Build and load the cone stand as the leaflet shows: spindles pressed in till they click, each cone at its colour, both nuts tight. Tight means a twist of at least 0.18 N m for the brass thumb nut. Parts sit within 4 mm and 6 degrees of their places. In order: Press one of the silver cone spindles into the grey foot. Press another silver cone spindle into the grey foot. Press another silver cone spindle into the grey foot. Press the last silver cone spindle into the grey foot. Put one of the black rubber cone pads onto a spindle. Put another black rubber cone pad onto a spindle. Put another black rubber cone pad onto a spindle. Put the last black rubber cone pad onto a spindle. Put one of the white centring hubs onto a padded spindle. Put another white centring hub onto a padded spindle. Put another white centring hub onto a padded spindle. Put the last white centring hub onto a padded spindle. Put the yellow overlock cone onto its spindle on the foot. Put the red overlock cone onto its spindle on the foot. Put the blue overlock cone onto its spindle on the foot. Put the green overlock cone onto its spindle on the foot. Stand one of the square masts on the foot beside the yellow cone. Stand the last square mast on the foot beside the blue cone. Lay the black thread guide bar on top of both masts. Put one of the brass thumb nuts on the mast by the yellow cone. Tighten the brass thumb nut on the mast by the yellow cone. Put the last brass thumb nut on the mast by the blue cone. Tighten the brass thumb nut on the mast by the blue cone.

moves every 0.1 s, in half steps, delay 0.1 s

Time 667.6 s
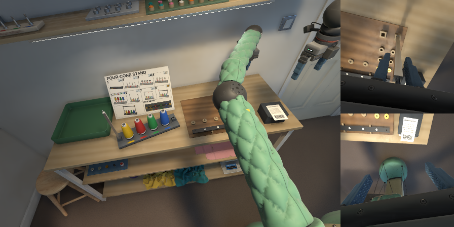C549 R624612383500600500592500540110e747561358 L597660464500600500599500513030e542606348

L498500495
hold
L499496497500500500470
hold
hold
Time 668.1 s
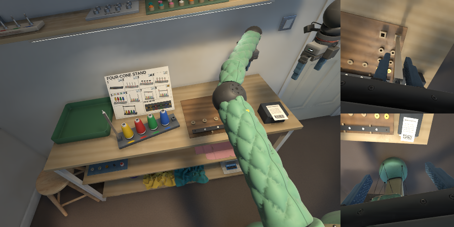C549 R624612383500600500592500540110e747561358 L597661464500600500599500513024e542607349

hold
hold
hold
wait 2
L497482496
L497466496
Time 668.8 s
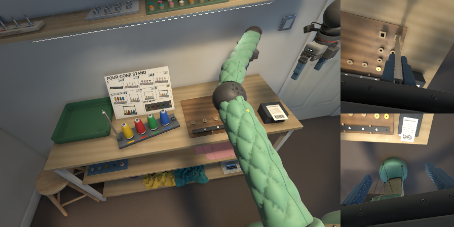C549 R624612383500600500592500540110e747561358 L597660464500600500599500513012e542606348

L498454495
L498448495
L492452493
L483464489e515496502
L458472477e480494491
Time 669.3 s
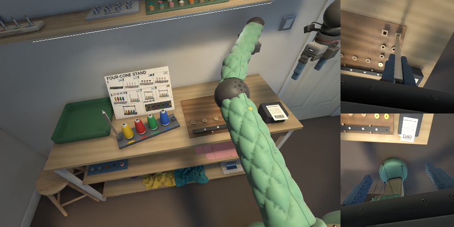C549 R624612383500600500592500540110e747560357 L596649463500600500599500513012e543602348

L433476465e450492484
L412480456501498498500e427494475
L406484450e421498473
L405488450500496500500e423502469
L408490451500492500500e431502468
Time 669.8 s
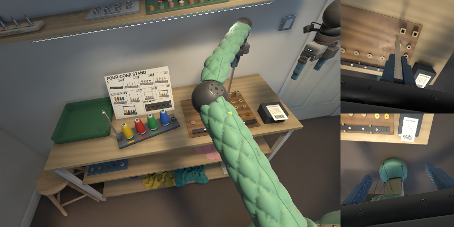C549 R624612382500600500592500540110e748561357 L573645452500600501599500515012e517595337

L405492452498492499500e431504464
L404494451498492499500e431508464
L404496451500492500500e435510464
L402498450500492500500e437510461
L402498450500494500500e441512463
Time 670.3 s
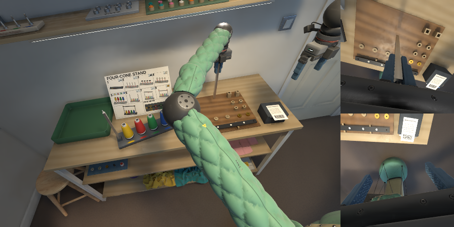C549 R624612383500600500592500540110e748561357 L546645440500600501597500523012e494594323

L403496453500494500500e445512463
L403498453500492500500e447512459
L404500454500492500500e451516461
L402500455500492500500e453516460
L401502457498492499500e459516463
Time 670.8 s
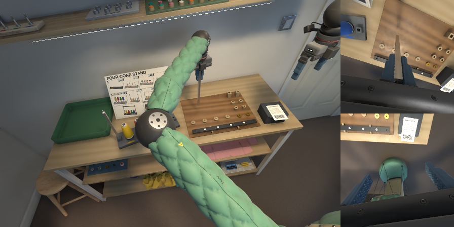C549 R624612383500600500592500540110e748561357 L519645428500600501596500530012e477595307

L402502457500492500500e460518464
L402504457499492502500e463518464
L406502459500494500500e467518468
L414502462500494500500e471518470
L431504468e479516479
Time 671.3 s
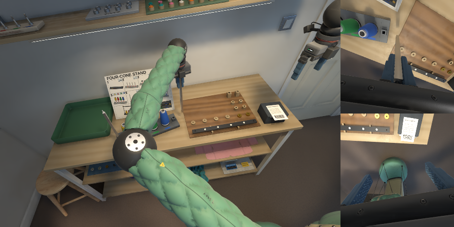C549 R624612383500600500592500540110e748561357 L493647418500600500593500536012e464597293

L447504475e488512489
L464500482
L475498488
L486498492
L492498493
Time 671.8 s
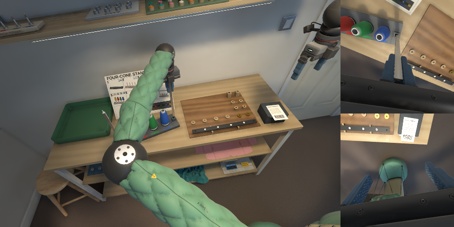C549 R624612383500600500592500540110e748561357 L483648414500600500593500536012e461599288

hold
L499496497
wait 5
L503496499
hold
hold
